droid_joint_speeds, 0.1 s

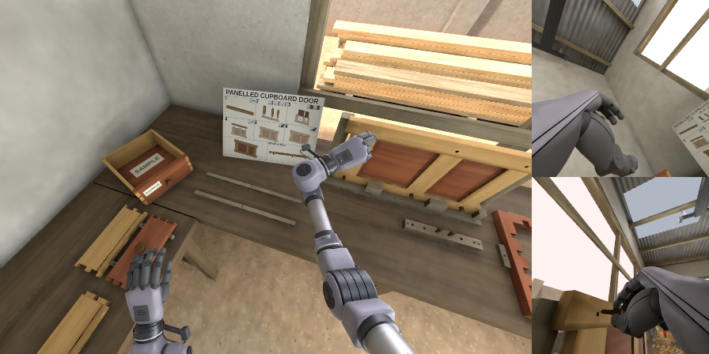R joints 41 -6 46 -114 -77 124, 691 -338 294, 55 -79 -26, -23 -44 87, 8, tips 15 36 124, 21 59 125, 5 58 125, -12 43 56, -28 40 50. L joints -32 -3 116 -4 33 2, 398 259 172, 98 0 -17, -17 0 -98, 62, tips 15 -8 124, 24 -85 125, 5 -86 125, -14 -86 122, -36 -86 109. Torso joints 428. Base. Head -3 54. Camera 233 -4 752, 59 -3 -81, -5 -100 0

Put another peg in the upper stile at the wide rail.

[0.02, -0.03, 0.06, 0.14, 0.07, -0.23, 1.00, 0.000, 0.000, 0.000, 0.000, 0.000, 0.000, 0.000, 0.000, 0.000, 0.000, 0.000, 0.000, 0.000, 0.000, 0.000, 0.00, 0.00, 0.00, 0.00, 0.00, 0.00, 0.36, 0.000, 0.000, 0.000, 0.000, 0.000, 0.000, 0.000, 0.000, 0.000, 0.000, 0.000, 0.000, 0.000, 0.000, 0.000, 0.000, 0.000, 0.000, 0.00, 0.00, 0.00]
